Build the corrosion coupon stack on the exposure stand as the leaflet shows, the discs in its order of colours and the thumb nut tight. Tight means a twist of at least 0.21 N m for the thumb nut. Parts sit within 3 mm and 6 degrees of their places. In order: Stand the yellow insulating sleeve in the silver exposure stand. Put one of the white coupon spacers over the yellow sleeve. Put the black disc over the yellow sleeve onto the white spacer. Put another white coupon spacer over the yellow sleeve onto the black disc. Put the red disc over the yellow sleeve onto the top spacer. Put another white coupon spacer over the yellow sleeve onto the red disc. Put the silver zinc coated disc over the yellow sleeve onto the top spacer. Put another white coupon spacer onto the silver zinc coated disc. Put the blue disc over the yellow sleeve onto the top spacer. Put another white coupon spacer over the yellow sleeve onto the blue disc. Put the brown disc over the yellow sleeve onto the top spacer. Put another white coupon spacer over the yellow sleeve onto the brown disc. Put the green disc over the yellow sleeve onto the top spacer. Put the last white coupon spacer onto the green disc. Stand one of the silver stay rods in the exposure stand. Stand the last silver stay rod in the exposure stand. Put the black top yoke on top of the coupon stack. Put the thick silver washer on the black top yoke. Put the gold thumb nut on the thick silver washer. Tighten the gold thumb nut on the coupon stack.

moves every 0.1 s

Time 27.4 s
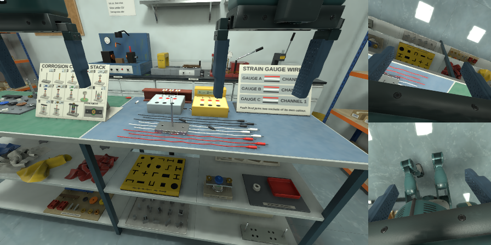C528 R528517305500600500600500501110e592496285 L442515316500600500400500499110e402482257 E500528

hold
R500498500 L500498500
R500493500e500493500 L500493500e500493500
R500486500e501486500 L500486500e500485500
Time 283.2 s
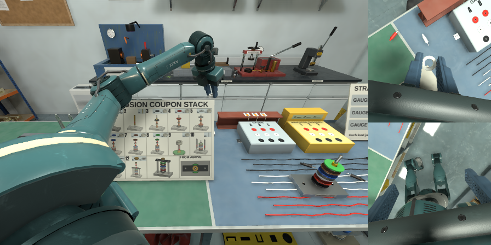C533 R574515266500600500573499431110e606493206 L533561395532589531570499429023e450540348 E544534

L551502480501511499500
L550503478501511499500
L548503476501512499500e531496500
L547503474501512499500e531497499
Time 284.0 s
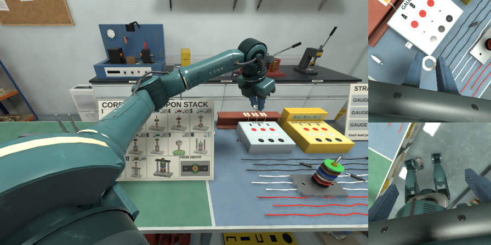C533 R574515266500600500573500431110e606494206 L571564375543588521544500410023e477540348 E544534

L517503486500505499500
L517503485500505499500
L525504479500506499500
L534506472500508499500
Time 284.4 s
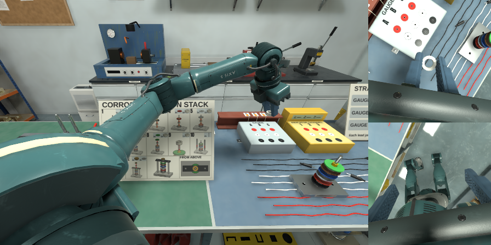C533 R574515266500600500573499431110e606494206 L581565366545587517535500406023e484541347 E544534

L538508468501509499500
L539510467501508499500
L540511466500507499500
L540512466500506499500
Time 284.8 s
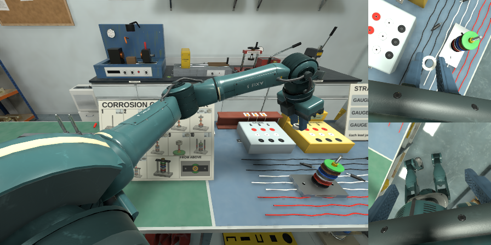C533 R574515266500600500573499431110e606494206 L599570351548587512524500403023e498542341 E544534

L540513466500505499500
L540514467500504499500
L538515469
L534514472501501499500
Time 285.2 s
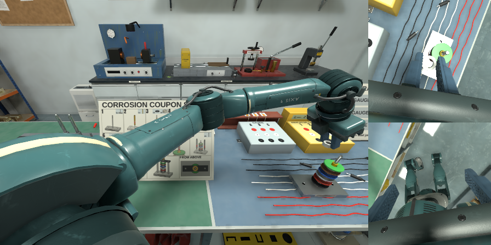C533 R574515266500600500573499431110e606494206 L616576337549587509519500402023e514543331 E544534

L525511478
L516508486
L508504494
hold
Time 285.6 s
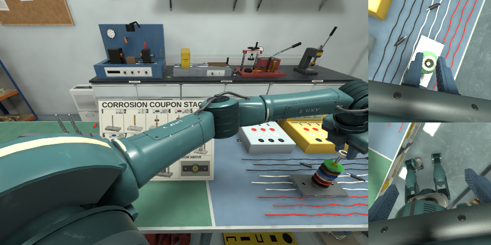C533 R574515266500600500573499431110e606494206 L622579332549586510519500402023e521544324 E544534

hold
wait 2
L500508499
L499517499
L499521499
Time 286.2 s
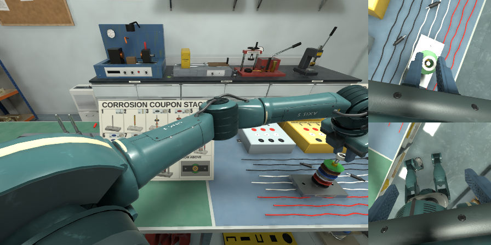C533 R574515266500600500573500431110e606494206 L622583332549586510519500402023e521546324 E544534

L500520500
L500517500
L500512500500500500515
L500507500499500500514
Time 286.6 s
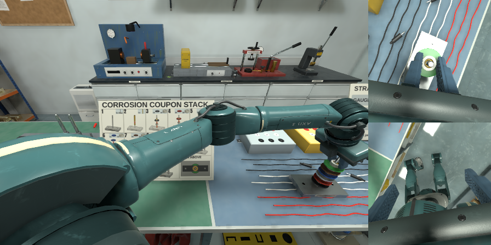C533 R574515266500600500573500431110e606494206 L622590332549586510519500402027e520550324 E544534

hold
L500501500500500501500
hold
hold
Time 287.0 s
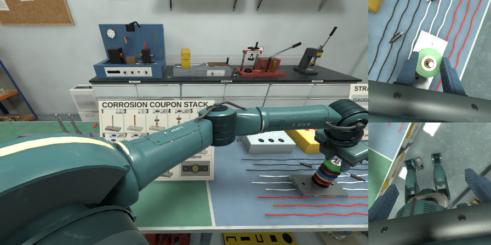C533 R574515266500600500573500431110e606494206 L622591332549587509519500402037e521550324 E544534

hold
L500492500
L500481500
L498468500500499500500
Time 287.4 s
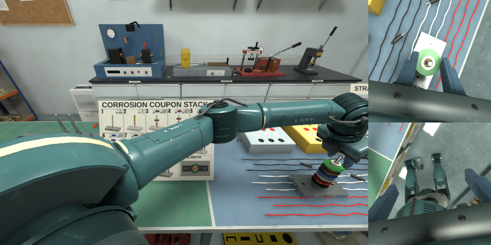C533 R574515266500600500573500431110e606494206 L622585332549587509519500402037e521548324 E544534

L492460502500498501500
L479460505499494504500
L467465507499491506492
L456473509498491507500
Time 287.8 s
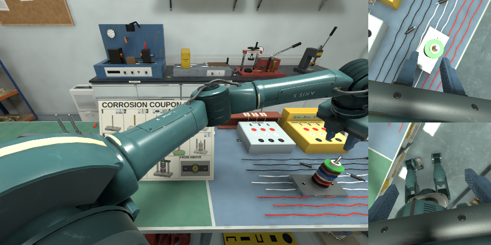C533 R574515266500600500573500431110e606494206 L611569334543590513528500404032e516539329 E544534

L449481508498492506500
L446490508499495504500
L445498507499498503500
L444501506498499503500
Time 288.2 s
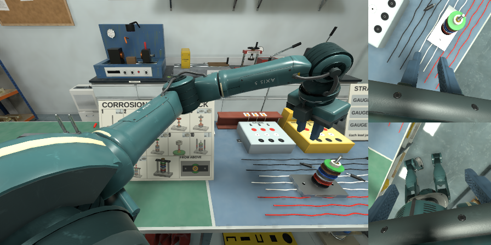C533 R574515266500600500573500431110e606494206 L587565337537592514534500406029e499538341 E544534

L444501505498499503500
L444501505499499503500
L444501506499499503500
L444501506499499503500
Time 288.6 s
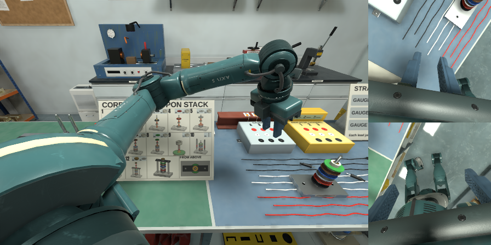C533 R574515266500600500573500431110e606494206 L563565339534593513536500407029e478540348 E544534

L444502505499499503500
L444501505498499503500
L444501506498499503500
L444501506499499503500
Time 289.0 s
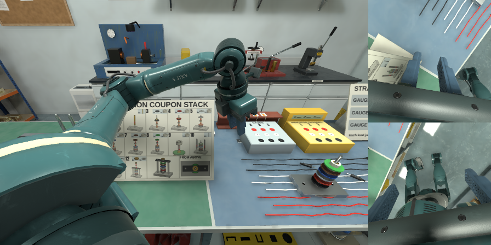C533 R574515266500600500573500431110e606494206 L538565341530594513538500407029e456541349 E544534

L444501505499499503500
L444501505499499503500
L444501506498498503500
L444501506498497503500
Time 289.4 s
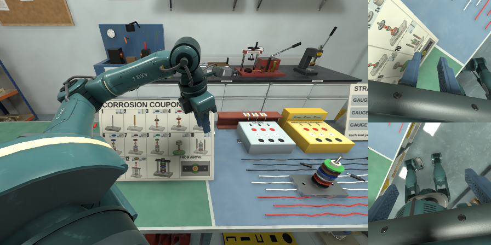C533 R574515266500600500573500431110e606494206 L513565344527596512540500408029e432541343 E544534

L444500505499497503500
L445500504499497502500
L445501505498496502500
L444500505498495503500
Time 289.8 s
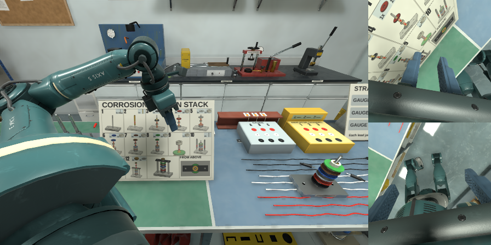C533 R574515266500600500573500431110e606494206 L489565346524596512545500411029e409539327 E544534

L444500504498494503500
L444500504498493503500e468498456
L445500505499493503500e474500457
L445500505499492503500e478499457
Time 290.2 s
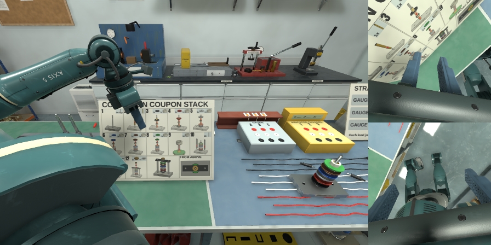C533 R574515266500600500573500431110e606493206 L464565348519597512555500416029e394537307 E544534

L444501504498491503500e483500460
L445500504498491503500
L445500504498491503500
L445501504498490503500e492488464
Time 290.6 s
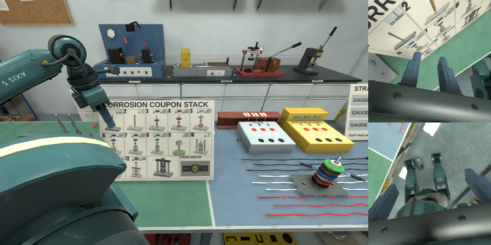C533 R574515266500600500573500431110e606493206 L439566349513598511566499425029e388537290 E544534

L446500506498491503500
L447500512498494503500
L450502520497497503500
L456503529497502503500e504486514
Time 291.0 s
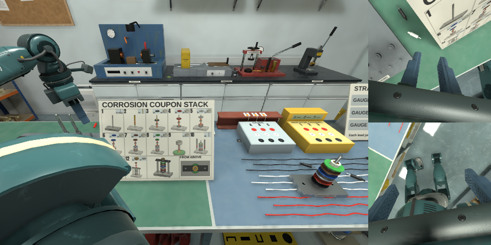C533 R574515266500600500573500431110e606494206 L416566356509599508571499430029e387533283 E544534

L464503538497507504500e507487527
L472502546497511505500
L479503551497513504500
L483507553498514504500
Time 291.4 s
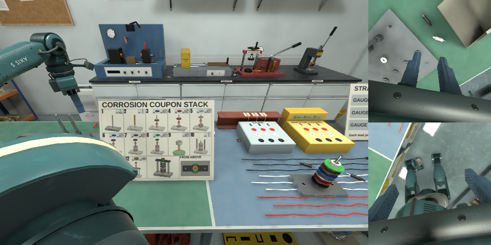C533 R574515266500600500573500431110e606494206 L403567376504600502559499419029e392529299 E544534

L484512551499513504500
L486518547499510503500
L489523542499507502500
L493523531500504502500
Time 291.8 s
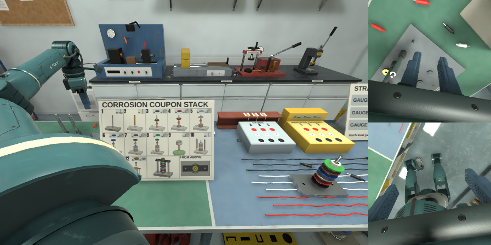C533 R574515266500600500573500431110e606493206 L397575395501600499548499412029e403535320 E544534

L496518519
L499509510
hold
hold
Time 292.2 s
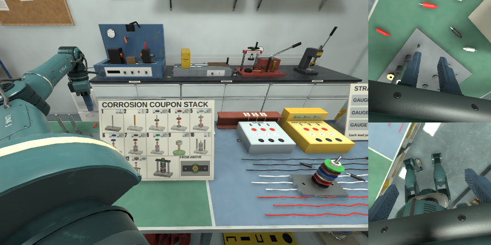C533 R574515266500600500573500431110e606494206 L396579398500600500547500412029e407538325 E544534

hold
L500500500
B496504500
B489511500
B482518500
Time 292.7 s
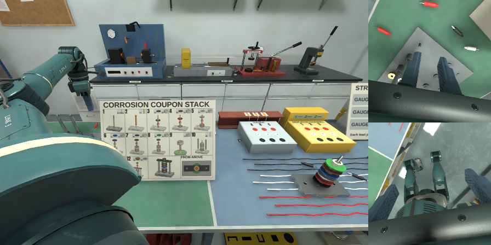C533 R574515266500600500573500431110e606494207 L396579398500600500547500412029e406538325 E544534

B476523500
B471528500
B468531500
B467533500
